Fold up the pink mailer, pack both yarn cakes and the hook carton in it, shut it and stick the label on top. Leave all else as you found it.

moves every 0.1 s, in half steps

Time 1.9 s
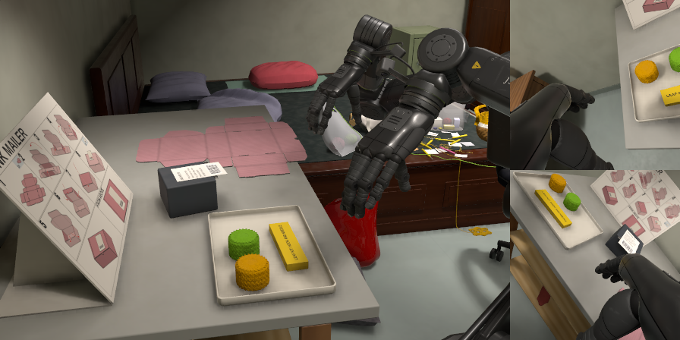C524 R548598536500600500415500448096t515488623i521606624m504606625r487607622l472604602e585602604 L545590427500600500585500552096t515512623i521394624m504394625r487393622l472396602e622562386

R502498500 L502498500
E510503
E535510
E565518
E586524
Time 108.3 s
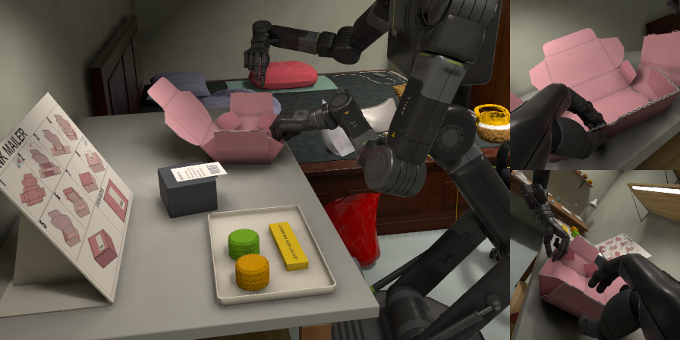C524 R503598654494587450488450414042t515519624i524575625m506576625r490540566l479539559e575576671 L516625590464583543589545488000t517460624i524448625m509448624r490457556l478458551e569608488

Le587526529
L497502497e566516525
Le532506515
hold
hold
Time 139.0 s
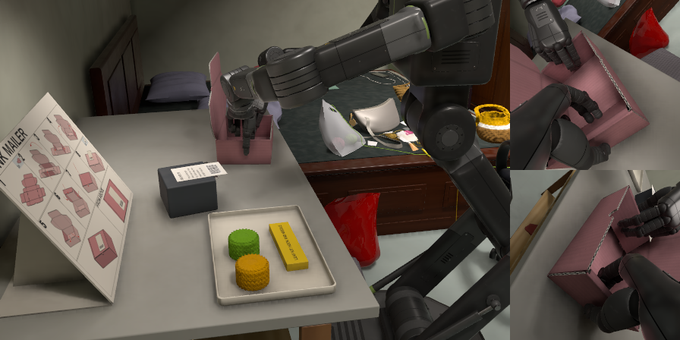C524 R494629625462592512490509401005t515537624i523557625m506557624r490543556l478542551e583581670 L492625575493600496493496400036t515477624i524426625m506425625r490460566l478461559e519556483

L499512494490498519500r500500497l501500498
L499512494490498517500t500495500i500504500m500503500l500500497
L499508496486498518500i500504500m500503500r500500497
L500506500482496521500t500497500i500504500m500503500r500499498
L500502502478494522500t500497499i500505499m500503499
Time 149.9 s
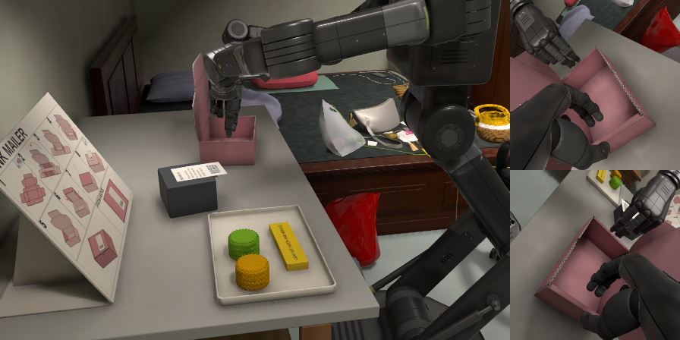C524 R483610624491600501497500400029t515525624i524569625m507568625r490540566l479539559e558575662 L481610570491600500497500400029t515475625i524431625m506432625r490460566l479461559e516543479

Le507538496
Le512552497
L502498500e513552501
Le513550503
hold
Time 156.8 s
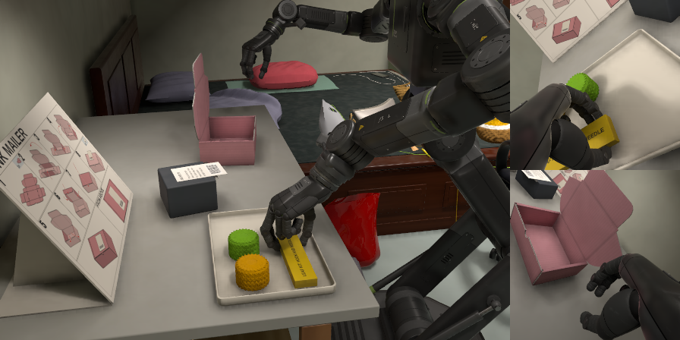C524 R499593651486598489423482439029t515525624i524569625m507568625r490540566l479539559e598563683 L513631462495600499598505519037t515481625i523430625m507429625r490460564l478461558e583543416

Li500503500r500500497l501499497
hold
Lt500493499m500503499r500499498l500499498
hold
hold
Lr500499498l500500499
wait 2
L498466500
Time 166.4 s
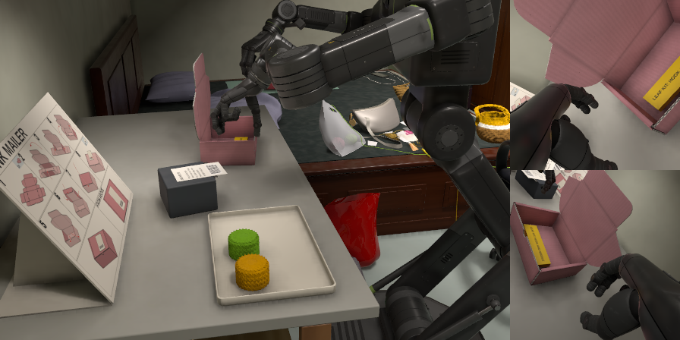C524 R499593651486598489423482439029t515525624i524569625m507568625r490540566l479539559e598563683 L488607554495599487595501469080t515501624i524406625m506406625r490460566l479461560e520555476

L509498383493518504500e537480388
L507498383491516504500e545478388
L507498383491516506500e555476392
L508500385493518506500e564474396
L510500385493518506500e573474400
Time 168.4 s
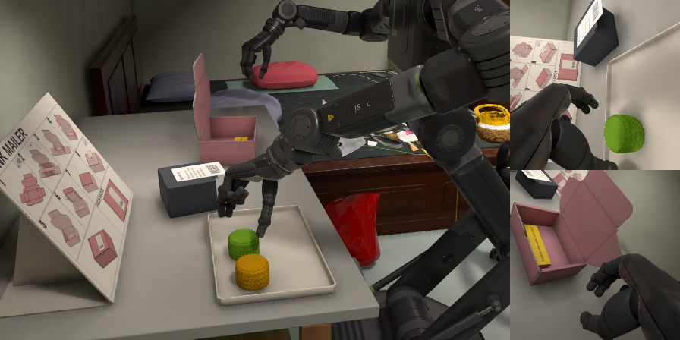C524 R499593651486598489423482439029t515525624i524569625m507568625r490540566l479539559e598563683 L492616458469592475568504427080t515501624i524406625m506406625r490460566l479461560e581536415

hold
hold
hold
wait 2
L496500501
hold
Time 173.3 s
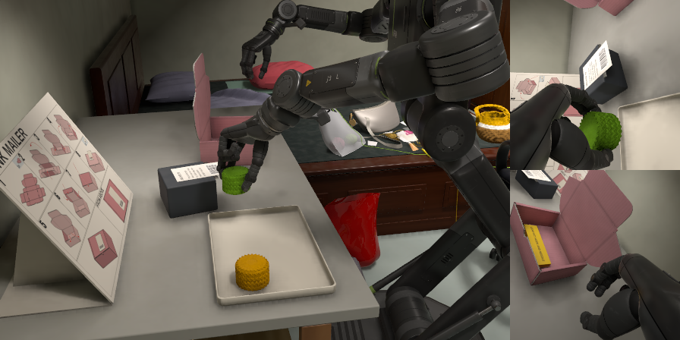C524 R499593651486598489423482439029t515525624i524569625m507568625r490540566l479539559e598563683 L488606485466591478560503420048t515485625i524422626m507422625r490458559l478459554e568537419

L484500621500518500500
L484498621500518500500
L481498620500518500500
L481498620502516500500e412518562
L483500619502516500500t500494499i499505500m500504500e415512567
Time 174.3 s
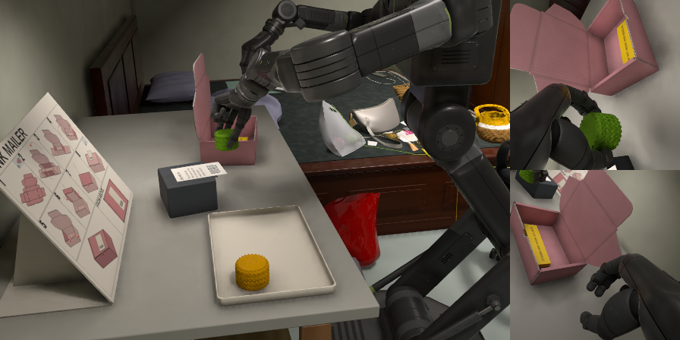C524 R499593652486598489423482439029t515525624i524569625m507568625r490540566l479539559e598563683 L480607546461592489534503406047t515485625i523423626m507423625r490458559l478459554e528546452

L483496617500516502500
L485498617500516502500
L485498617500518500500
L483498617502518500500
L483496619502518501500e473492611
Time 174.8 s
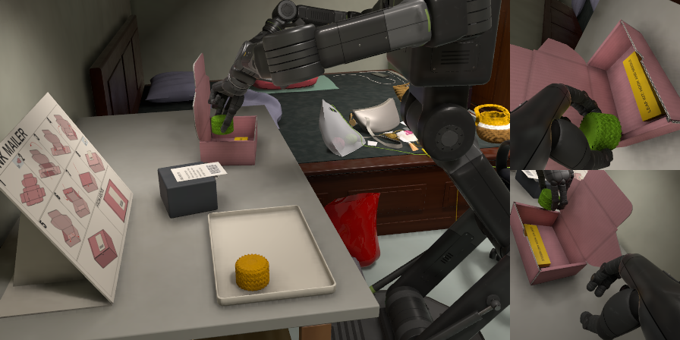C524 R499593652486598489423482439029t515525624i524569625m507568625r490540566l479539559e598563683 L476607573460592494521503402046t515485625i523423626m507423625r490458559l478459554e517546477

L485496619502518501500
L485496619500518502500
L485498617500516500500
L485496610502516501500e510522611
L492496572502510501500e511526573
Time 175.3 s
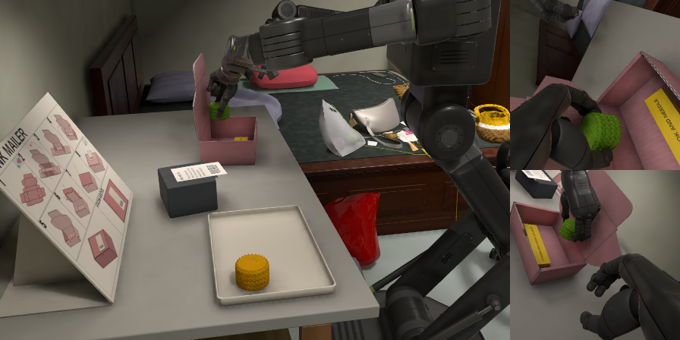C524 R499593652486598489423482439029t515525624i524569625m507568625r490540566l479539559e598563683 L473606603459591500506503400046t515485625i523423626m507423625r490458559l478459554e516546506

hold
L500498498
hold
L501498498
L502518500e508524506
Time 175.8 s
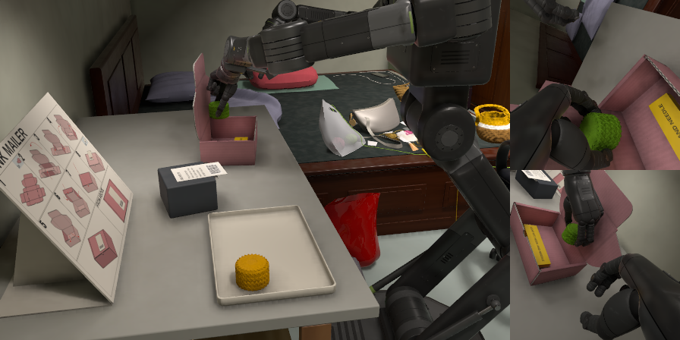C524 R499593651486598489423482439029t515525624i524569625m507568625r490540566l479539559e598563683 L472607606459591501505504400046t515485625i523423626m507423625r490458559l478459554e516548509

L502554500e515552511
L501584496
L501594496e525568521
L501576496e527560520
L503550497t499494499i501503499m499502499e520540516
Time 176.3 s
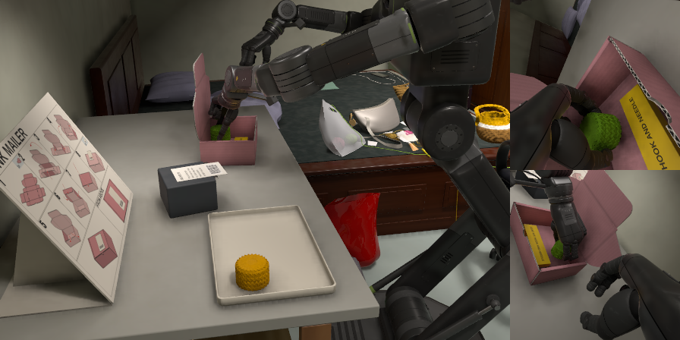C524 R499593652486598489423482439029t515525624i524569625m507568625r490540566l479539559e598562683 L472626606459591501505503400046t515484625i523423626m507423625r490458559l478459554e521562512

L501524498e511520510
L501518498
L501512498
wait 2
Lt501496500i500502500m500502500
L501500498t500499500i500501500m500501500
Lt500501500i500499500m500499500
Lt500501500i500499500
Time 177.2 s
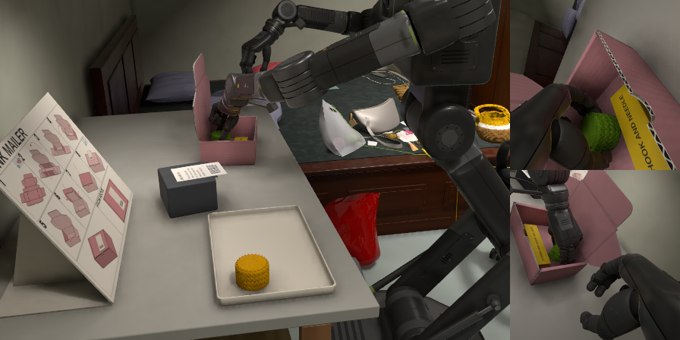C524 R499593652486598489423482439029t515525624i524569625m507568625r490540566l479539559e598562683 L472629606459591501505504400047t514485624i524423625m506423625r490458559l478459554e523565513

Lt500502500i500498500m500498500
Lt500502500i500497500m500497500
Lt500505500i500494500m500494500r500500501l500500501
Lt501508500i500491500m500491500r500501503l500500502
Lt501507500i499492500r500502503
Lr500502503l500500502
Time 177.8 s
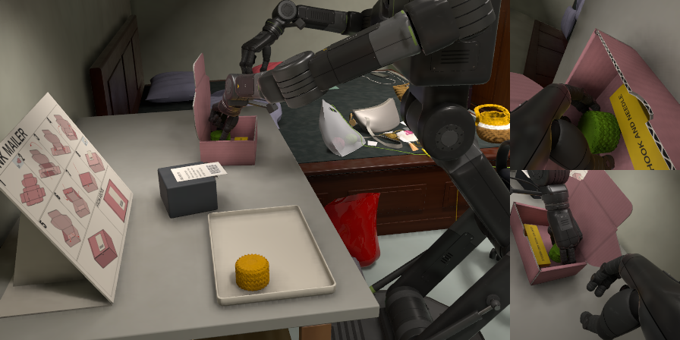C524 R499593652486598489423482439029t515525624i524569625m507568625r490540566l479539559e598562683 L472630606459591501505503400063t514492624i524414625m506414625r490459561l478459555e523565513

Lm500498500r500501503
Ll500500502
hold
Lr500499501
Lr500499501
Ll501501501
L504494499r500500501
L510474498
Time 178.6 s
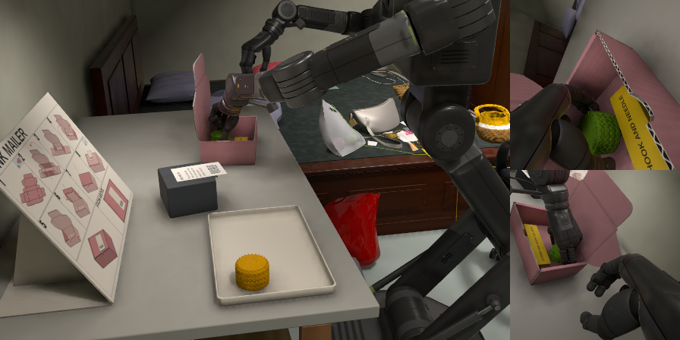C524 R499593652486598489423482439029t515525624i524569625m507568625r490540566l479539559e598562683 L472629606459591501505503400069t515495624i524411625m506411625r490460566l479460559e523565513

L516450498l500501501
L518436498
L520434497
L518434498
L514434499
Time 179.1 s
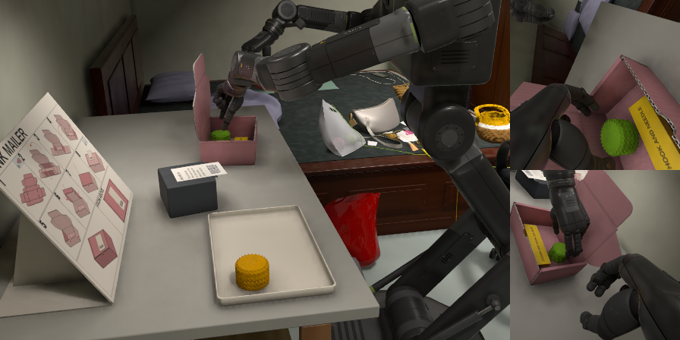C524 R499593651486598489423482439029t515525624i524569625m507568625r490540566l479539559e598562683 L476614606459591501505504400069t515495624i524411625m506411625r490460566l478461560e520560508

L514434499e484460494
L514438490t500503500i500498500m500497500e486464485
L515458451500492498500t500505500i500495500m500494500
L515482408500484498500i500495500
L514498377500478500500
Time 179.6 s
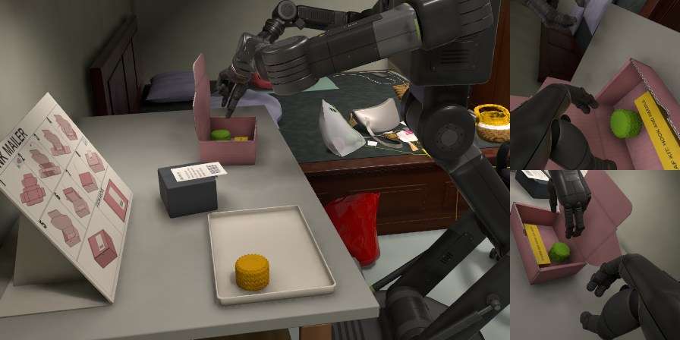C524 R499593652486598489423482439029t515525624i524569625m507568625r490540566l479539559e598562683 L479605595459591498512503401078t515500624i524406625m506406625r490460566l478461560e517555498

L515502375500478500500
L516500377500478500500
L516500379500478500500e523502398
L516500379498478500500
L516502377498478499500
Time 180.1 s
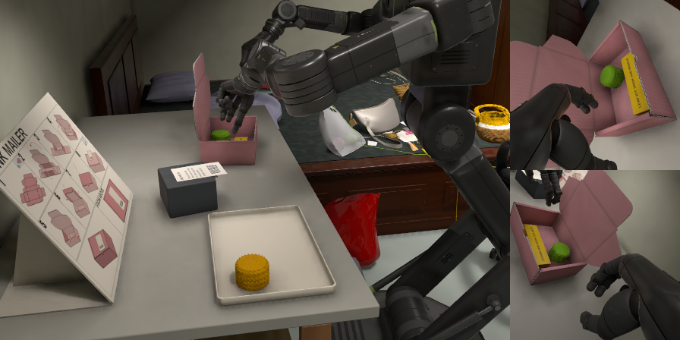C524 R499593652486598489423482439029t515525624i524569625m507568625r490540566l479539559e598563683 L483605564460591491530504405079t515500624i524406625m506405625r490460566l478461560e522557471

L516500377500478498500
L516500377500478500500
L514500377500480500500
L514500379498480500500
L514500379500478498500e563478417
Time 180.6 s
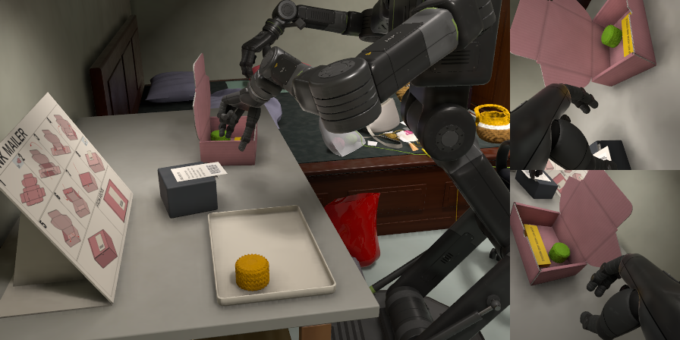C524 R499593651486598489423482439029t515525624i524569625m507568625r490540566l479539559e598563683 L486605534462591484547504412079t515500624i524406625m506405625r490460566l478461560e535556447

L516502377500478498500e569474420
L513500375500478500500e575472425
L514500377498478500500
L514500379500478500500
L514500377500478500500
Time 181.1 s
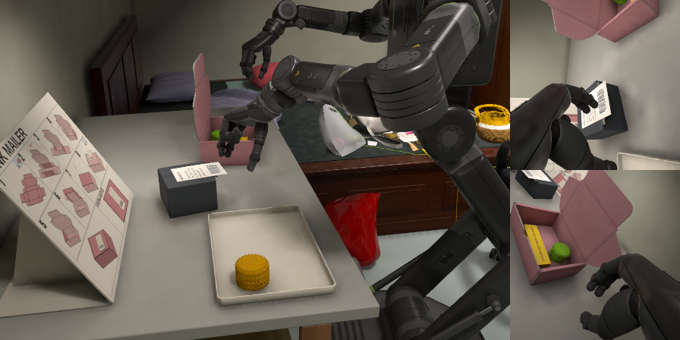C524 R499593651486598489423482439029t515525624i524569625m507568625r490540566l479539559e598563683 L489606503466591477563504422079t515500624i524406625m506405625r490460566l478461560e554550428

L513500375500478500500
L514500377500478500500
L514502379500478498500
L512502378500478498500
L512500378498478500500
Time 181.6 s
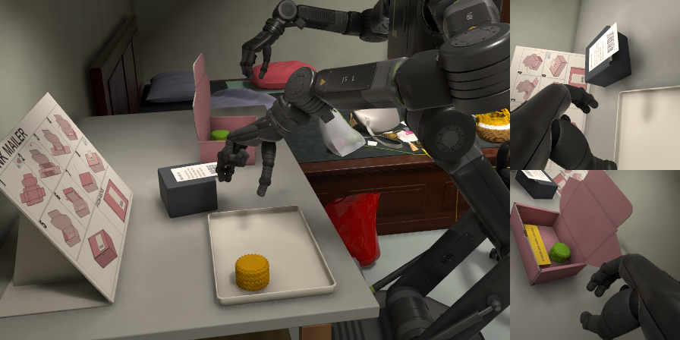C524 R499593651486598489423482439029t515525624i524569625m507568625r490540566l479539559e598563683 L492606473471591471576503435079t515500624i524406625m506405625r490460566l478461560e574541417

L512500378498478500500
L514500377500478500500
L512500378500478500500
L512500378500478500500
L511508384500480500500
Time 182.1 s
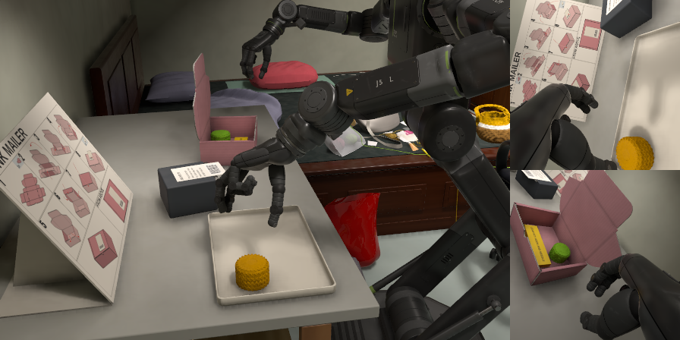C524 R499593651486598489423482439029t515525624i524569625m507568625r490540566l479539559e598563683 L495606446476591467586504449079t515500624i524406625m506405625r490460566l478461560e590532414

L507538424500488500500
L503568468
L500560498
hold
L499502502
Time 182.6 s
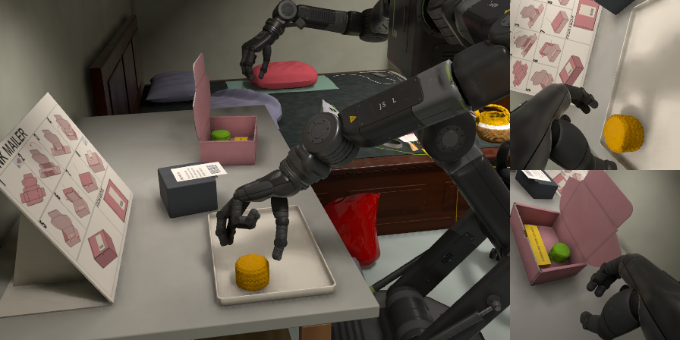C524 R499593651486598489423482439029t515525624i524569625m507568625r490540566l479539559e598563683 L496616436478591466588504454079t515500624i524406625m506405625r490460566l478461560e589533414

hold
hold
hold
L495514497500498500500
L495530495
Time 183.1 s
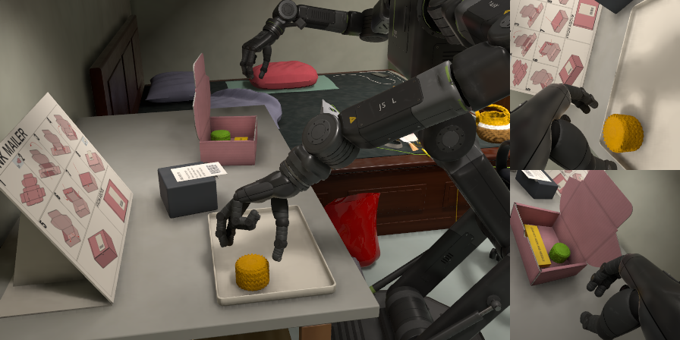C524 R499593651486598489423482439029t515525624i524569625m507568625r490540566l479539559e598563683 L496618435478591465589504454079t515500624i524406625m506405625r490460566l478461560e589533414

L495542497
L498542499
L498542500
L500540500
L500526500
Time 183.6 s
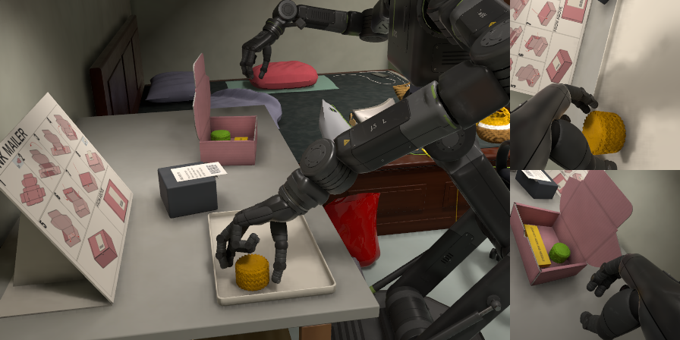C524 R499593651486598489423482439029t515525624i524569625m507568625r490540566l479539559e598563683 L496628435479591465589504454079t515500624i524406625m506405625r490460566l478461560e585537415

hold
hold
Lt500497500i500503500m500503500
Lt500494500i500505500m500505500
Li500505500m500505500
Lt500495500i500505500m500505500
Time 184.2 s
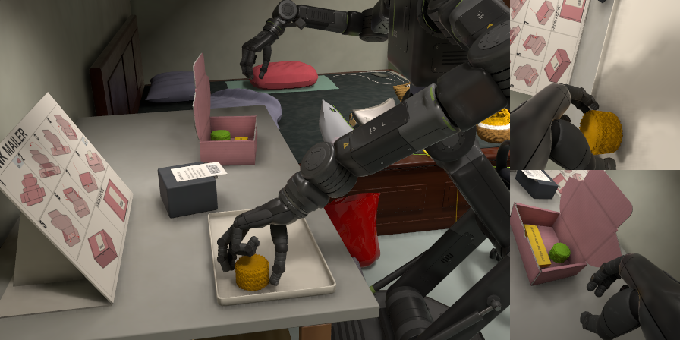C524 R499593651486598489423482439029t515525624i524569625m507568625r490540566l479539559e598563683 L496629435478591465589504454070t515495624i524410625m506410625r490460566l478461560e584538415

Lt500495500i500505500m500505500
L500500500t500495500i500505500m500505500
Lt500495500i500505500m500505500
Lt500496500i500505500m500505500
Lt500496500i500505500m500505500
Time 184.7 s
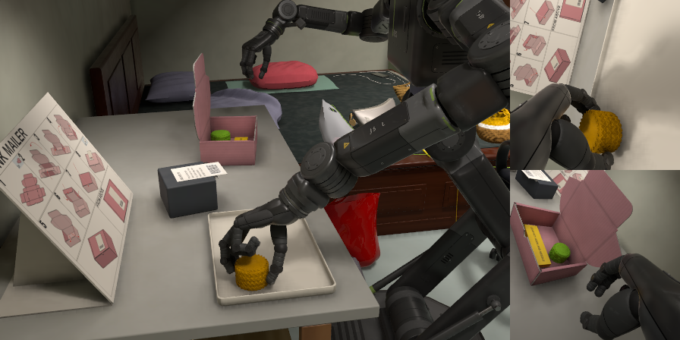C524 R499593651486598489423482439029t515525624i524569625m507568625r490540566l479539559e598563683 L496629435478591465589504454056t515489624i523418625m506418625r490460566l478461560e584538415

Lt500501500i501500500m500505500
Li500499500m500505500
Lt501500500i500501500m501500500
Lt501494500i499503500m501500500r500500499l501500499
Lt501492500i500504500m500501500r500500497l501500497
Lm500503500
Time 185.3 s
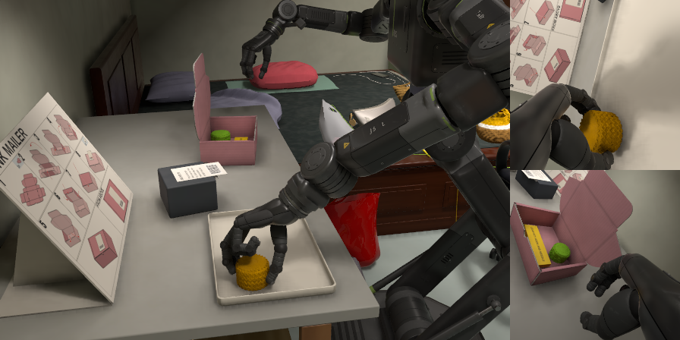C524 R499593651486598489423482439029t515525624i524569625m507568625r490540566l479539559e598563683 L496629435478591465589504454053t515488624i524419625m507421625r490460565l479461558e584538415

Li500504500r500500497l501500497
Lm500504499r500500497
Lm500503499l500499498
Lr500499498
hold
Lt500494500m500503500r500499499l500499499
hold
Lt500494499i500504499r500499499
hold
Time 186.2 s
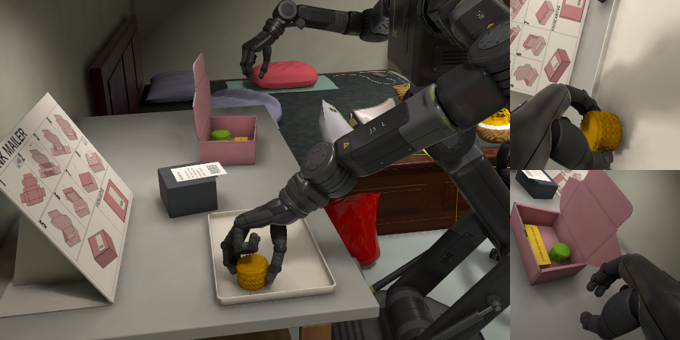C524 R499593651486598489423482439029t515525624i524569625m507568625r490540566l479539559e598563683 L496629435478591465589504454049t515486624i524422625m507423625r490459560l479459554e584538415

hold
L498466500
L497430505
L495402522
L492404545
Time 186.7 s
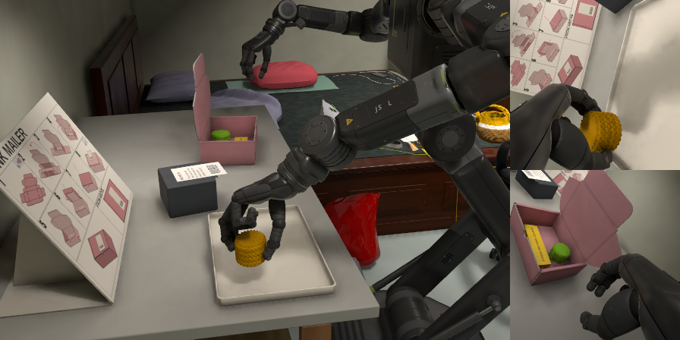C524 R499593651486598489423482439029t515525624i524569625m507568625r490540566l479539559e598563683 L495618436478591465589504454048t515486624i524422625m507423625r490459559l479459554e588534414

L488424569500506498500
L484450586500512498500
L481476601500518500500
L479490610500522500500e446524507
L480498614500524500500t501494500i499503500m500504499
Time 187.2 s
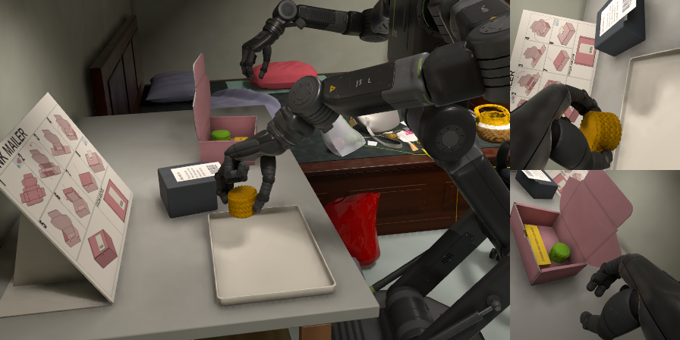C524 R499593651486598489423482439029t515525624i524569625m507568625r490540566l479539559e598563683 L492607461475591468582503443048t515485624i524422625m507424625r490459559l479459554e582536415

L480498614500526500500
L482502613500524500500
L480500614500524500500
L480500614500524500500
L479498612502524500500
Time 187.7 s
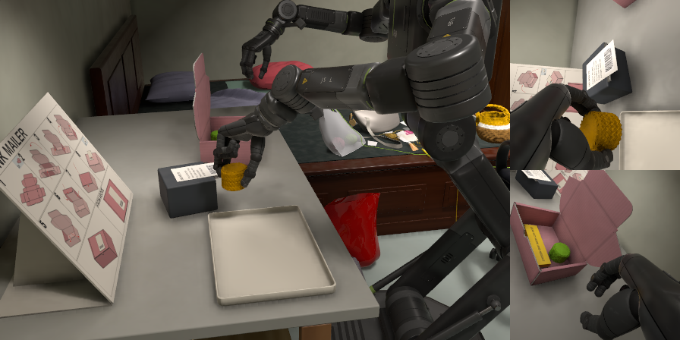C524 R499593651486598489423482439029t515525624i524569625m507568625r490540566l479539559e598563683 L487607489468591474569503427047t515485624i523422625m507424625r490459559l479459554e565544421

L479498612502524500500e422526543
L479498612500524500500e419522550
L480500614500524500500e421522556
L482500613500524502500e426520559
L481500611500524502500e429518564
